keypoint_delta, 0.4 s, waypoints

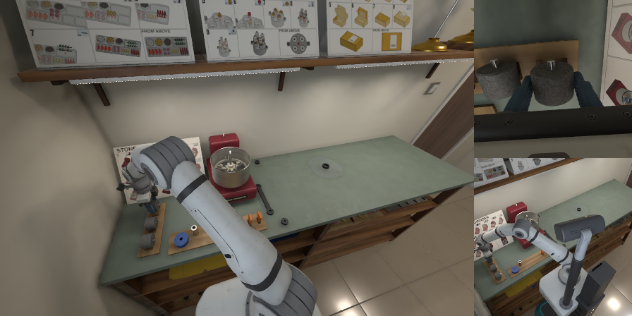R -404 669 465, 0 100 0, -22 0 98, 55. Base. Camera 731, 0 63 78, 100 0 0

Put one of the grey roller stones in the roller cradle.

R557380521507501514494500487 B500500500
